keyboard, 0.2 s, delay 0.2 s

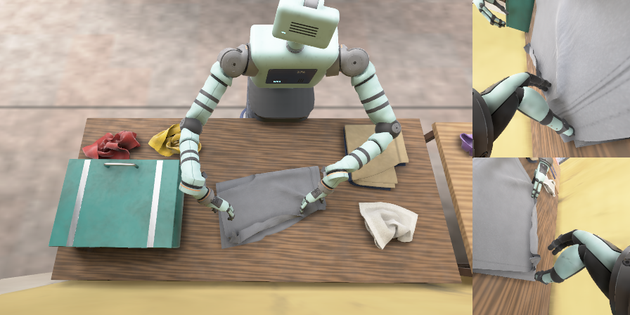R -63 1003 121, 0 94 -34, 94 -12 -33, 49, tips 13 9 105, 18 70 105, 3 70 105. L 317 1117 166, 18 88 -43, 92 0 38, 81, tips 13 11 103, 18 -89 104, 3 -90 105. Base. Camera 1135, -1 94 33, 100 1 0

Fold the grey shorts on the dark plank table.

L> d4 s10 thumb -1 0 0
